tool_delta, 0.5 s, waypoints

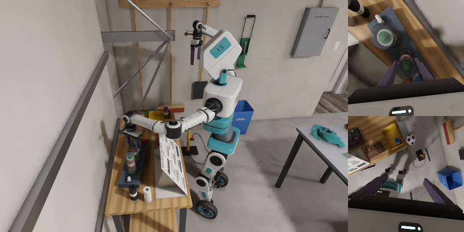R 173 564 1575, 0 100 0, 45 0 89, 128. L -264 965 1002, 0 100 0, -88 0 48, 59. Base. Camera 1105, 0 57 82, 100 -1 0

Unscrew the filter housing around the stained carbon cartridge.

R500500500 L500500503501500424515 B500500500
